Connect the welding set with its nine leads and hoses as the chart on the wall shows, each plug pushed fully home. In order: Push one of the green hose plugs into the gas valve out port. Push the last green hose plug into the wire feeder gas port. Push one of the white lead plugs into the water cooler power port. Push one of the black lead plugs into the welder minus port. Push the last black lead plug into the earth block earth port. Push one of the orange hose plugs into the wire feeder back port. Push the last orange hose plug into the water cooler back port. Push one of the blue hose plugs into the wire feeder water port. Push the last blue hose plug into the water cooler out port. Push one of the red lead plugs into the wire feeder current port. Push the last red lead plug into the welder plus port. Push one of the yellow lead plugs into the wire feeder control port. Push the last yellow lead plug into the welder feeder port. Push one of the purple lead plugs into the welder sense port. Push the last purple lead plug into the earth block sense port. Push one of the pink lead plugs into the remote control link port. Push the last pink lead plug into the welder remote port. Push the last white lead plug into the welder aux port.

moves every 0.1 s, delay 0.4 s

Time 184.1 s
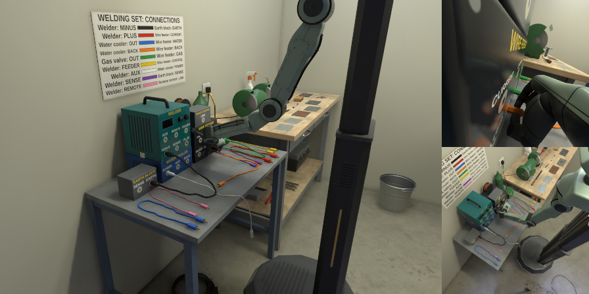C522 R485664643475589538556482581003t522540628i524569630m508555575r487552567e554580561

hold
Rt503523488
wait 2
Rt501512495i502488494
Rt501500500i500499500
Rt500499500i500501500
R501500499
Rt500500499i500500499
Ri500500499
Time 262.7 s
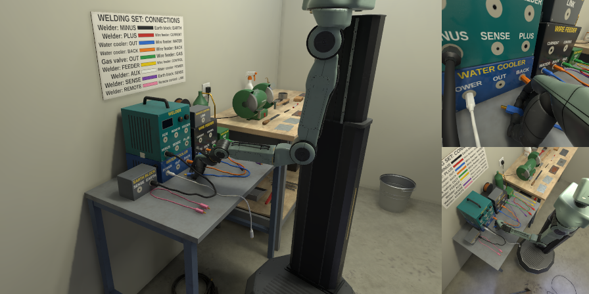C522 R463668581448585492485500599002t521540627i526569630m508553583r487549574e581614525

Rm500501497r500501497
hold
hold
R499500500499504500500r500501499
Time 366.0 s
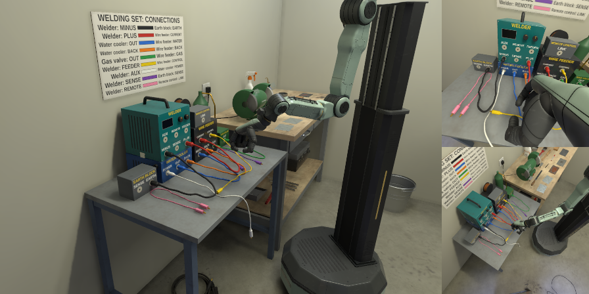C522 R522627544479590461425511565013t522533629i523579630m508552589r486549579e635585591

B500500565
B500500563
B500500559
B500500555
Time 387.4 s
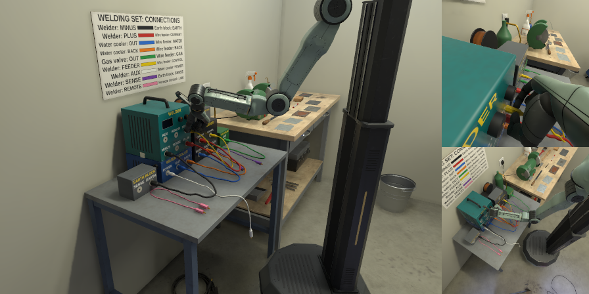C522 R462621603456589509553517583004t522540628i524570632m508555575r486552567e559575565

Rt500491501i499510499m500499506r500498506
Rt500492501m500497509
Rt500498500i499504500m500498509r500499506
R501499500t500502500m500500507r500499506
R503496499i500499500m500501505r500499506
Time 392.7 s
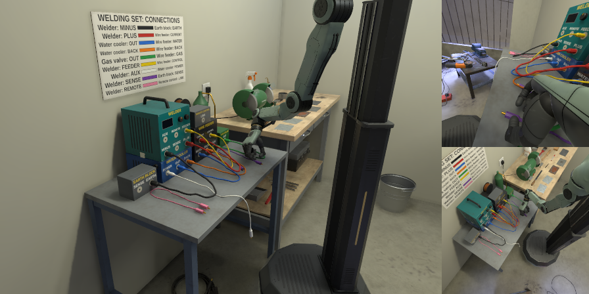C522 R550667620527590465421500438014t522533629i523580630m508552589r487549579e589580594

hold
hold
hold
hold
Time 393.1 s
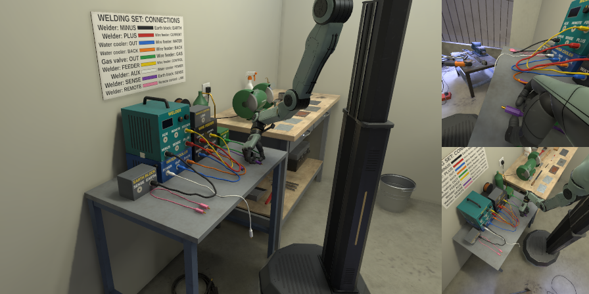C522 R550672620527590465421500438014t522533628i523580630m508552589r487549579e588578597

hold
Rt500503500i500497500
Rt500505500i500495500
hold
Ri501495500
Ri501495500
Rt500501500i501495500
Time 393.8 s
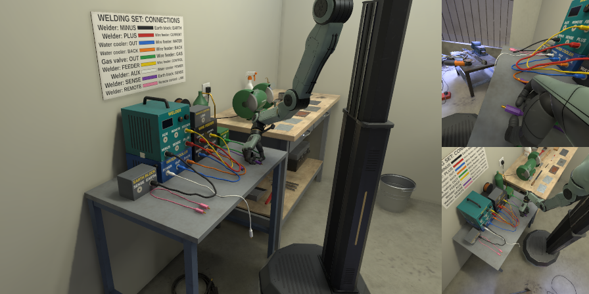C522 R550672620527590466421500438011t522535628i523577630m508552589r487549579e588579596

Rt500502500i500495500
Rt500503500i499500500
Rt500503499i500496498
Rt501512494i502488493m500500497r500500497
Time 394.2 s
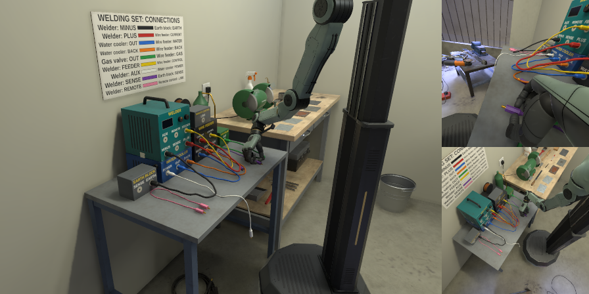C522 R550672620527590466421500438005t522538628i524571631m508552589r487549579e588579596

Rt502519489i504480487m500500496
Rt502519489i504481488r500500496
R500497500t502517492i503483491m500500496r500500497
R501493500t502512495i502487494m500500496r500500497
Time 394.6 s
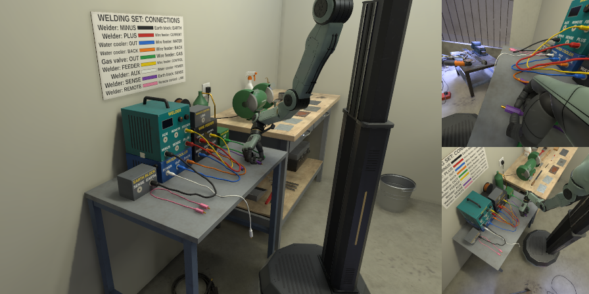C522 R550672620527590466421500438002t522540628i524569630m508552589r487549579e588579596

R501487500t501510496i501490495m500500496r500500497
R500481499m500500496r500501497
R499480500t502511495i501488494m500500496r500501497
R500485500t502514493i502486492r500501497
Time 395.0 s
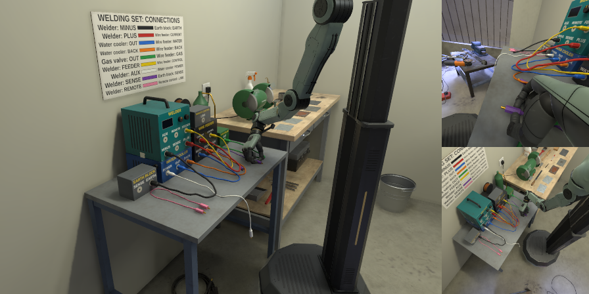C522 R550671620527590466421500438001t522541628i527568630m508553583r487549574e589579595

R500491500t503516492i503484491m500501497r500501497
Rr500501497
Rt502511495i502488494m500501497r500501497
Rt501510496i502490495m500501498r500501498
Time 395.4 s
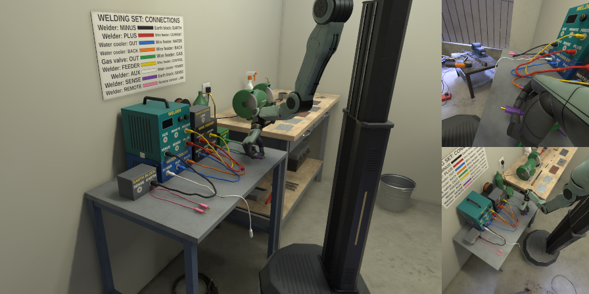C522 R550663620527590466421500438001t522540628i525568630m508553578r487550570e591581591

hold
R500496500499501500500r500501500
R499490500497504500500
R498480500495510501500
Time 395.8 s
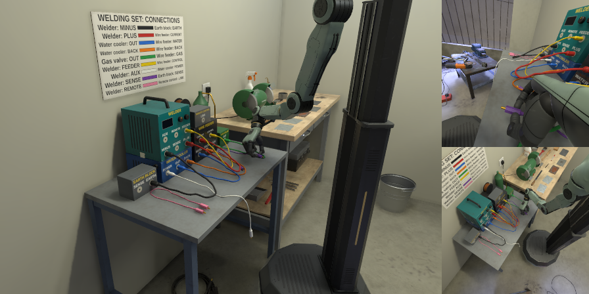C522 R550662620527590466421500438002t522540628i524568630m508554575r486551567e591581591

R498469500493515502500
R497458500491520503500t502512495i502488494m500500501
R496450500489525504500t503514493i503486492
R496446500488527505500t503516492i503484491
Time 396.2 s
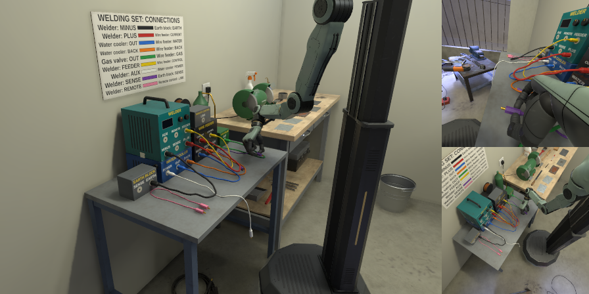C522 R549657620523589460417497444002t521540628i524568630m508554575r486552567e592581590

R496444499488527506500t503519490i504482489
R495443499488526507500t503521489i502480487
R494442498486524507500t504523487i503479486
R492439497482519505500
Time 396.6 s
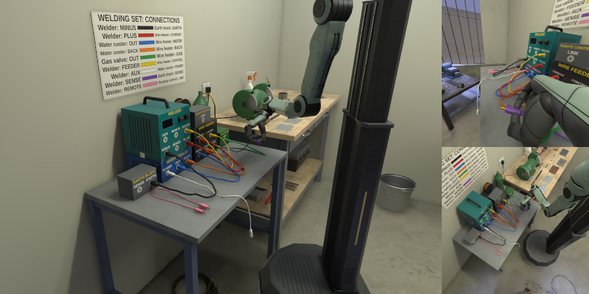C522 R546636619501583444404486478002t522540628i526568631m508554576r486552567e599584581

R491437497478513503500
R489436497475508502500
R488435497473504501500
R489435496471500501500
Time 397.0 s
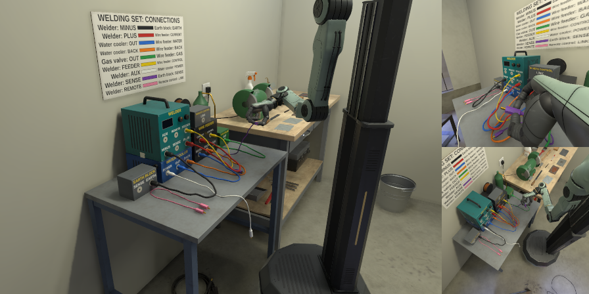C522 R542610618472569433404476516001t521541628i525568630m508554576r486552567e603585571

R489434495471499502500
R489432495471497502500
R491429497472493500500
R492427498475488499500
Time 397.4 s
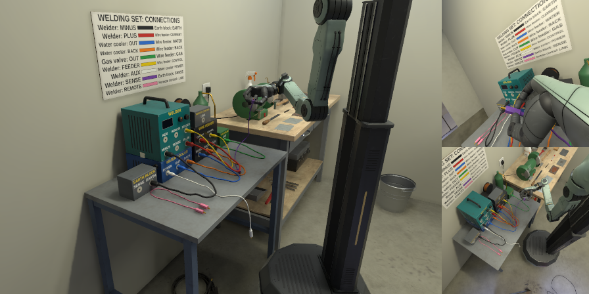C522 R537580616465539415406484531001t521541628i525568630m508554576r486552567e602585575

R493426497477483498500
R493426494479479497500
R492425489481477496500
R491426483482477495500
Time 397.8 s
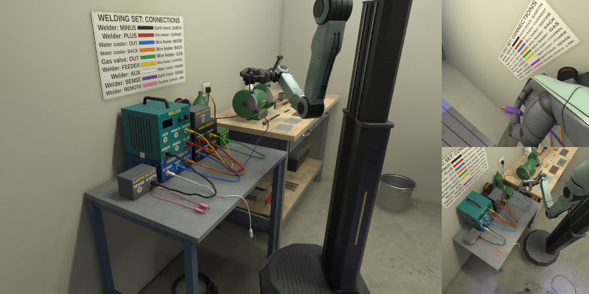C522 R534548614474503403404495526001t521541628i525568630m508554576r486552567e599583584

R490430477484477494500
R488438473486478493500
R487453469489480494500
R486469467492481496500
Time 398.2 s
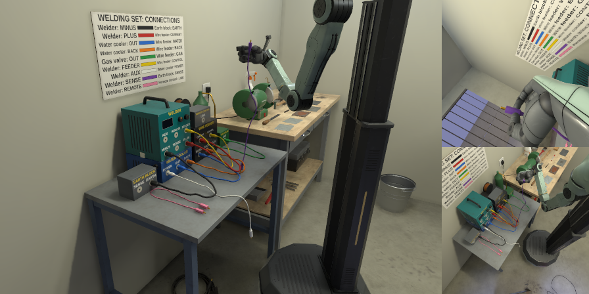C522 R532514609506476403400503493001t521541628i525568630m508554576r486552567e589578599

R486484466495482497500
R486496465498483498500
R487504465500483500500
R487511465501486500500
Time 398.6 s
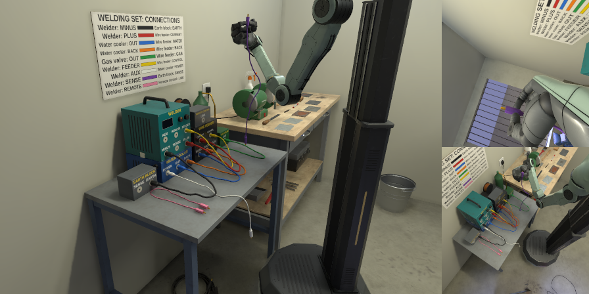C522 R527493597532460414408508462001t521541628i525568630m508554576r486552567e576573602

R487521464503492500500
R488532464505499501500
R490544467508507502500
R491552470510513502500
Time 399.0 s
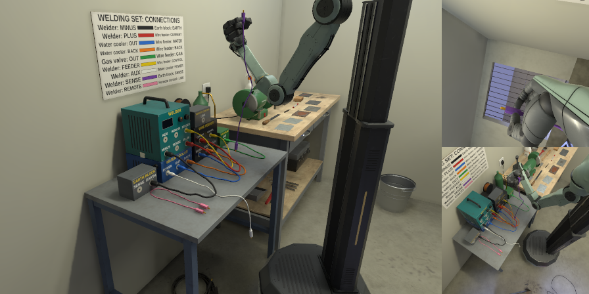C522 R522494582552458426421508440001t521541628i525568630m508554576r486552567e568573596

R493556475510516502500
R495558481511517501500
R495558488513518499500
R494556493514518497500
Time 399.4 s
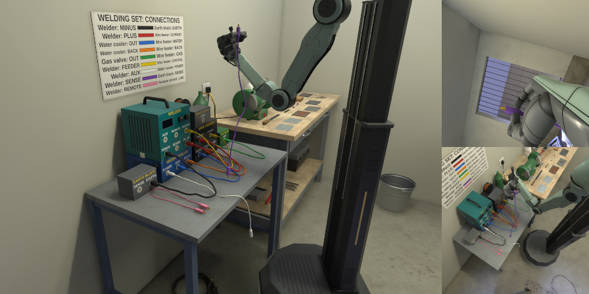C522 R516512567548467419417512446001t521541628i525568630m508554576r486552567e574578586

R492555497516519494500
R490555499517519491500
R487553500517519488500
R486552500517520485500
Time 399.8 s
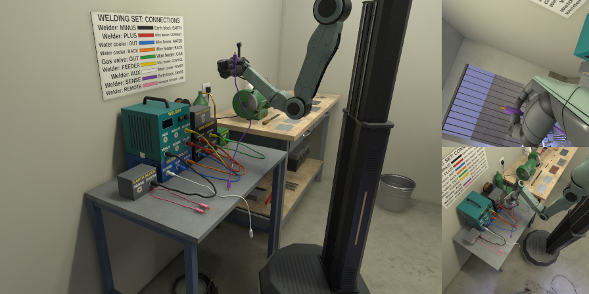C522 R512538560525481405406521472001t521541628i525568630m508554576r486552567e589584575

R485550501517521485500
R485546502516521486500
R486541503515523488500
R486535504514524491500
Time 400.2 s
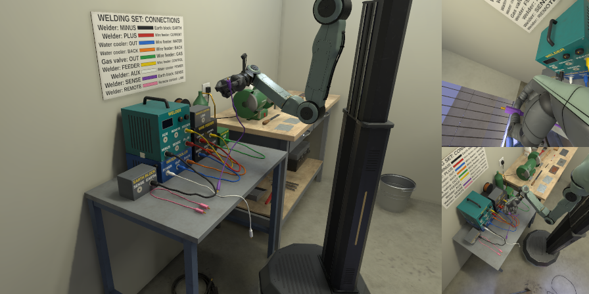C522 R506563560495504400409541507001t521541628i525568630m508554576r486552567e600586566

R488529504514523493500
R489524504513522494500
R489522504511521494500
R489521504510520494500
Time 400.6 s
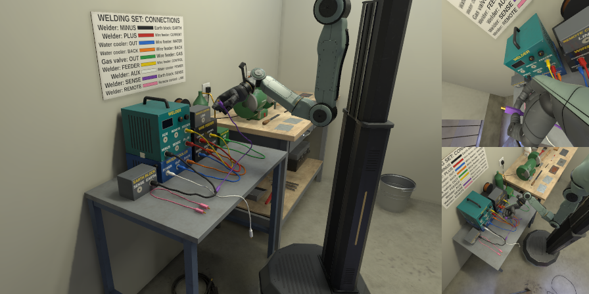C522 R498583563466528410427551544001t521541628i525568630m508554576r486552567e611586558

R489520504509519494500
R488519503508519492500
R488520503508519491500
R487522504508520490500
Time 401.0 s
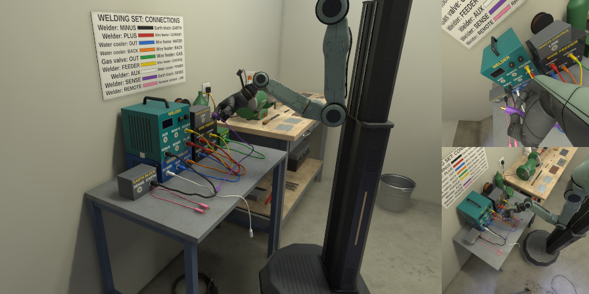C522 R493594566445547431450548572001t521541628i525568630m508554576r486552567e620585557

R484527504508523488500t504521489i504481488
R481530504507525487500t504523487i504479486
R479532504507525486500i505479486
R478532504506523486500
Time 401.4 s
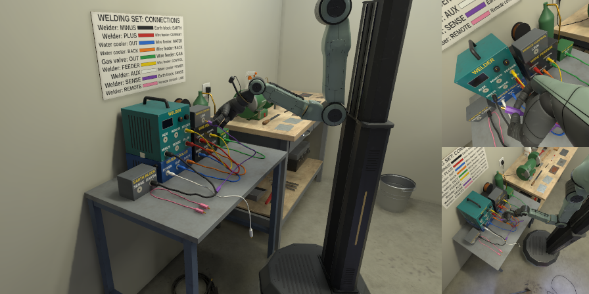C522 R487604569436562455480543588001t521541628i525568630m508554576r486552567e615585562

R478529504505520488500
R480526504503518489500
R481524504503517490500
R480522505502514491500
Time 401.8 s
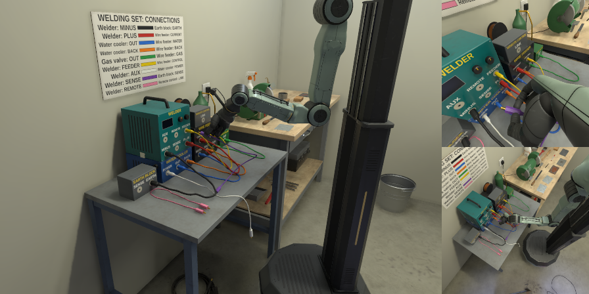C522 R479619572438577485521534592001t521541628i525568630m508554576r486552567e595585561

R479521506501512492500
R477519509501510494500
R475515512500507496500
R476511513500503497500
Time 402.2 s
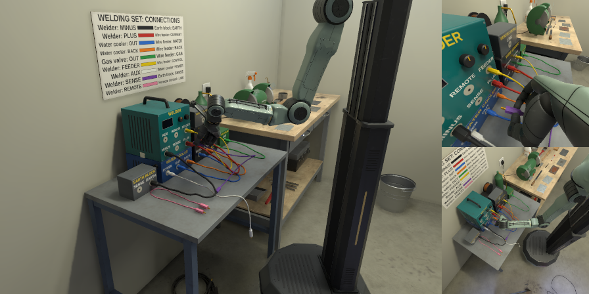C522 R470630575449586503548526584001t521541628i525568630m508554576r486552567e573581558

R480506512
R485503509500500500500
R491501505
R496500502
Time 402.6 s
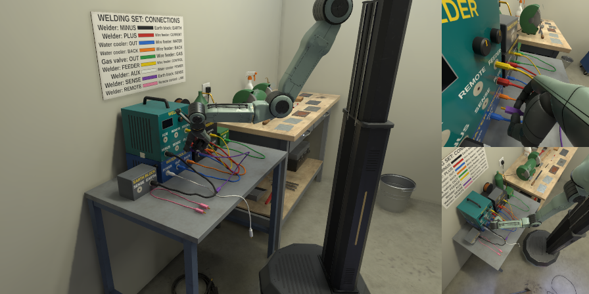C522 R460638581456589509559521578001t521541628i525568630m508554576r486552567e556573557

Rt504520489i504481488
Rt504516491i503485491m500500498r500500499
Rt503512494i502489494r500501499
Rt502510495i501490495m500500499r500500499
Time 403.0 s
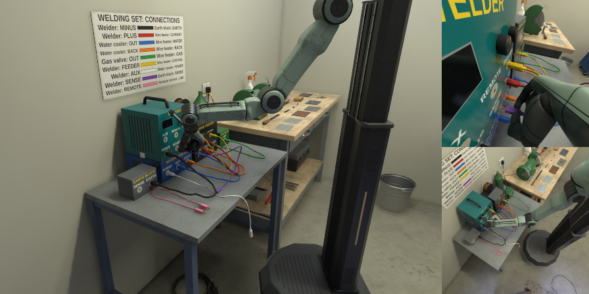C522 R455639584456589509559521578001t521541628i525568630m508554576r486552567e551570558

Rt502511495
hold
Rm500500501r500500501
hold
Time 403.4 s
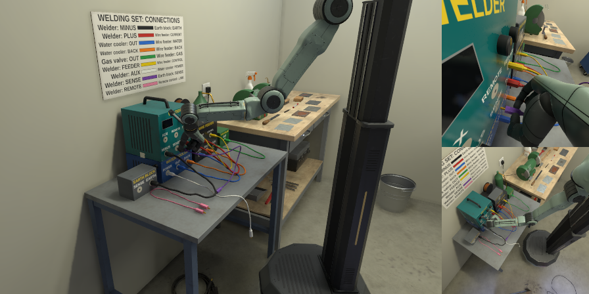C522 R455639584456589509559521578002t521540628i524568630m508554574r486553566e551570558

R500500501500501500500
R498500502499502499500
R497500503
R497500503500501499500
R497500502500501499500
hold
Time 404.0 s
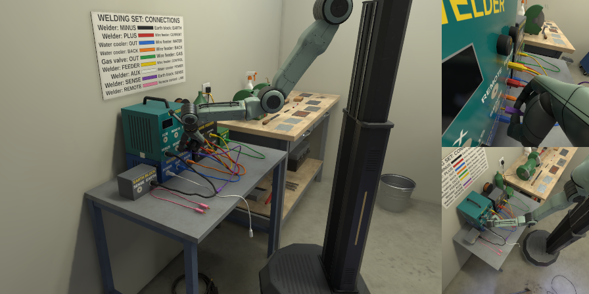C522 R455639584456589509559521578002t521540628i524568631m508554575r486552567e550570558

hold
hold
hold
hold
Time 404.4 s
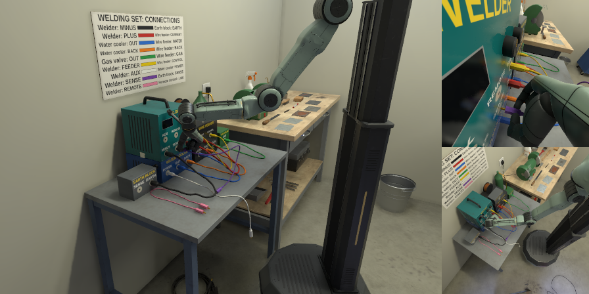C522 R454639585458590509561521577002t521540628i524568631m508554575r486552567e547568559

R500499500
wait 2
R500499500
R499499500
R498499501
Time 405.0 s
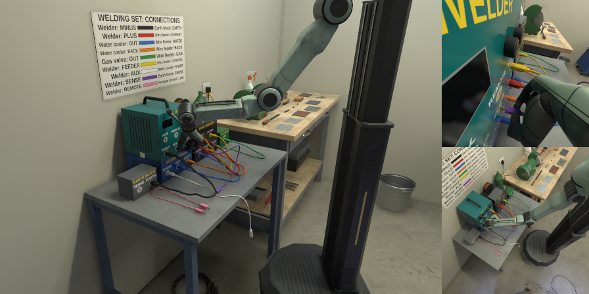C522 R454639585458590509561521577002t521540628i524568631m508554575r486552567e547568559

R497500502
R497500502
hold
Rt503513494i502488493r500499501
Rt504516492i503486491
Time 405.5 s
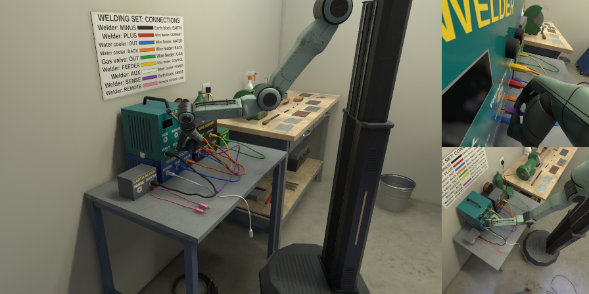C522 R454638585458590509561521577002t521540628i524568631m508554575r486552567e547568559

Rt504518491i504484490
Rt504520489i504482488
Rt505523488i505480487
Rt505524487i505479486
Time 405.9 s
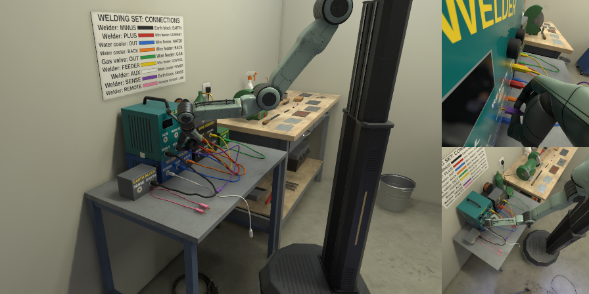C522 R453638586458590510561521577002t521540628i525568630m508554575r486552567e546567559

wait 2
R499500500
R499500500500500501500
R499500501500496501500
R498499501501493501500
R495499502501493501500
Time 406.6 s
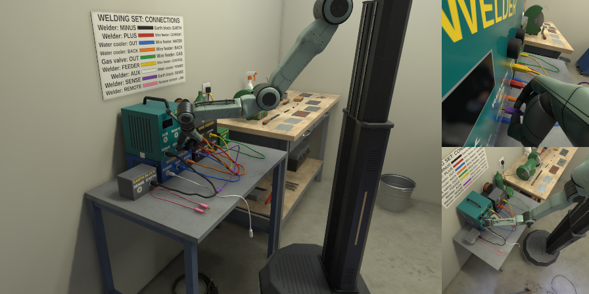C522 R453638585458590510561521577002t521540628i525568630m508554575r486551568e546567559

R492499502500493501500
R490498502
R489497501
R488497500
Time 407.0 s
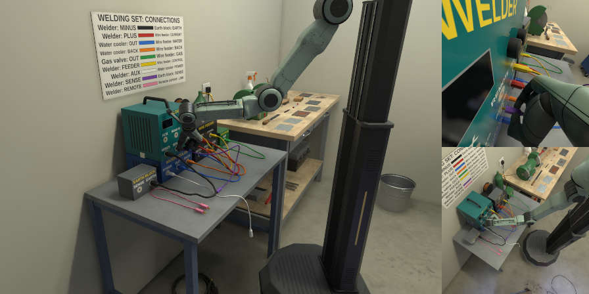C522 R453638586456590508555520581001t521541628i525568630m508554575r486551568e549569559

R488497500
R490498501500499501500
R492499502t503521488i505477485
R493499502
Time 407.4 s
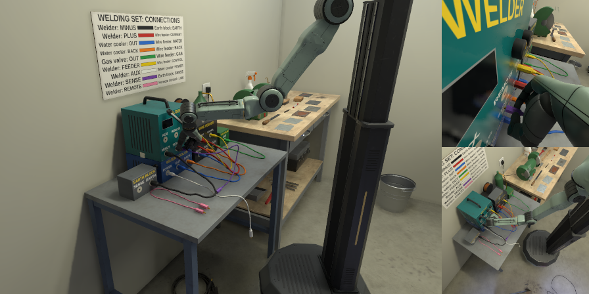C522 R452638586456589505552521583001t522542628i524569630m508554575r486551568e548569559

R495499503
R497500502
R499500501
hold
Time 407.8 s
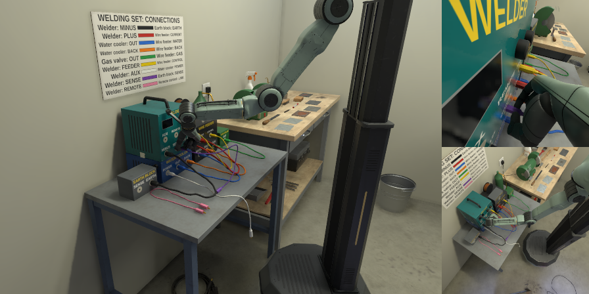C522 R451638586455589506552521583001t522542628i524569631m508554575r486551568e548569559

R499499501
hold
hold
hold
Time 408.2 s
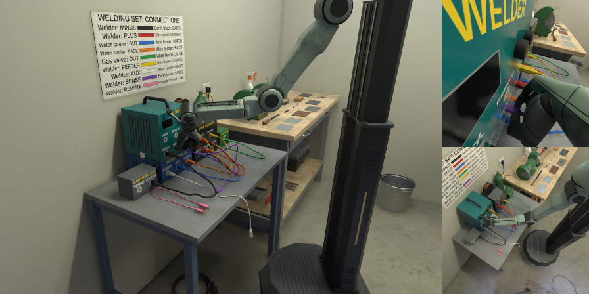C522 R451638586455589505551521583001t522542628i524569630m508554575r486551568e549569559

R499500500
R500499500
R501499499
R502500499
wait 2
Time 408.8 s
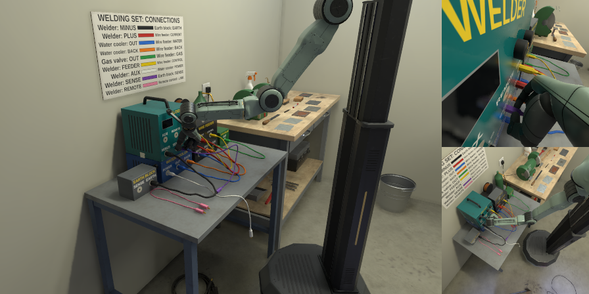C522 R451638586455589505551521583001t522542628i524569631m508554575r486551568e550570559

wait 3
Rt501511494i503487493
Rt500499500i500499500
R501499499i499500500
Ri498501500
Rt499500499
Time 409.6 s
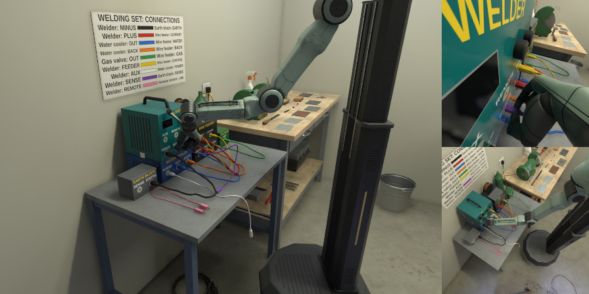C522 R451638586455589505551521583001t523542628i525569631m508554575r486551568e550570559

Rt500499499i500500499
Rt500495500i500504499m500500501r500500501
Rt500491501i499510498m500499506r500498505
Rt500493501m500497509r500499506
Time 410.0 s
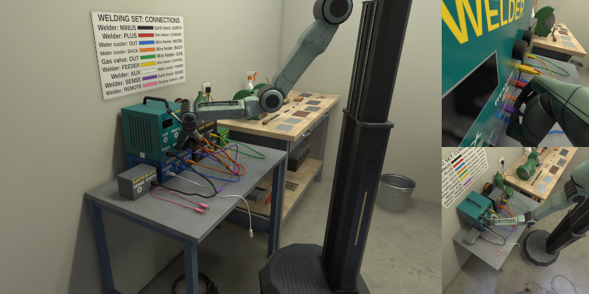C522 R452638586455589505551521583004t523539628i524571632m508554575r486551568e550570559

Rt499498500i499505500m500498509r500499506
R501499500t499502500i499500501m500500507r500499506
R503496499i500499501m500501505r500499505
R507490497t500501500m500500504r500499504
R510483494m500500502
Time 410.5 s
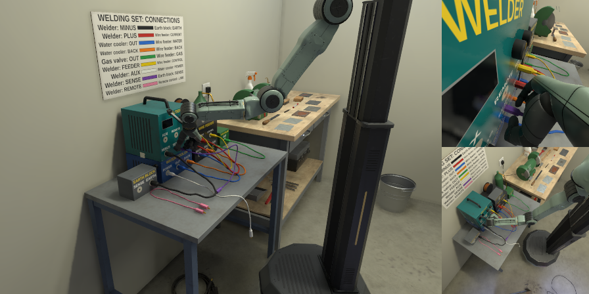C522 R452638586455589505551521583016t523531629i523580630m508552582r486550573e550570559

R516479493
R525478493r500500501
R536482495
R547490499
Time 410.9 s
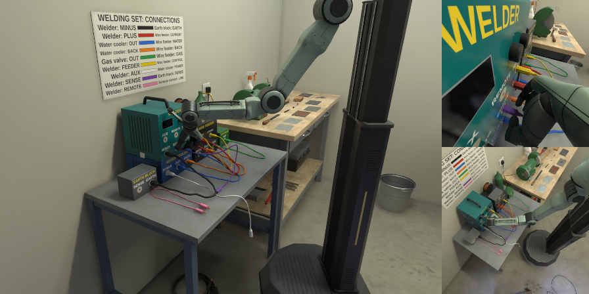C522 R454635585455589505551521583013t522534629i523580631m508552589r487549579e554572559

R556498505
R560503509
R560502514
R555495520
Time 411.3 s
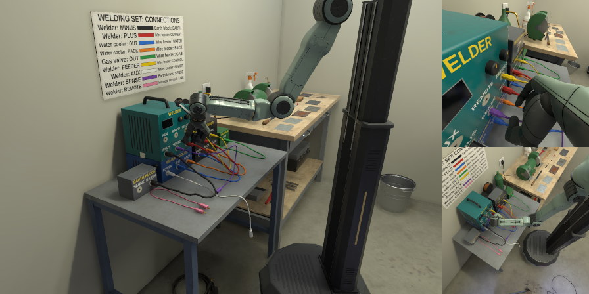C522 R466627582454589505551521583013t522534629i523579631m508552589r487549580e569579559

R547485527
R538474534
R532467540
R529462543
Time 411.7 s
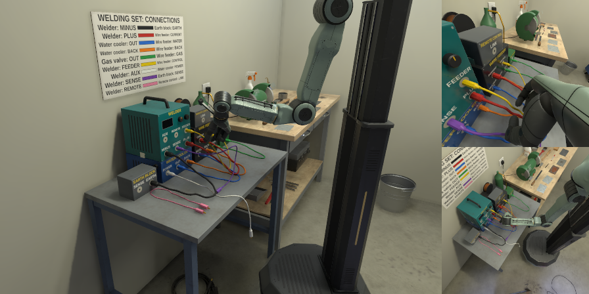C522 R492626586454589505551522583013t522534629i523579631m508552589r487549580e593585562

R527463543
R527467543
R525474541
R522482537
